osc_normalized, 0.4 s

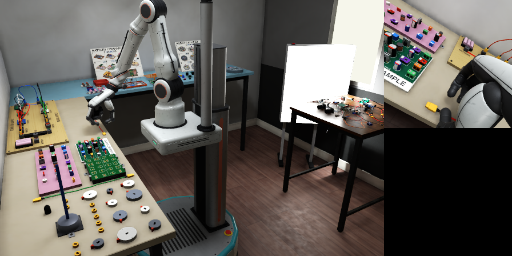R 355 -235 897, 3 13 -99, 100 1 3, 14, tips 24 42 155, 24 92 157, 9 62 105, -14 57 93, -30 56 84. Base. Camera 611 1348 1516, -41 -82 -39, -89 45 -2

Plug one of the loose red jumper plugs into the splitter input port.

[0.000, 0.008, -0.023, 0.000, 0.000, 0.000, 0.80, 0.000, 0.000, 0.000, 0.000, 0.000, 0.000, 0.000, 0.000, 0.000, 0.000, 0.000, 0.000, 0.000, 0.000, 0.000, 0.000, 0.000, 0.000]
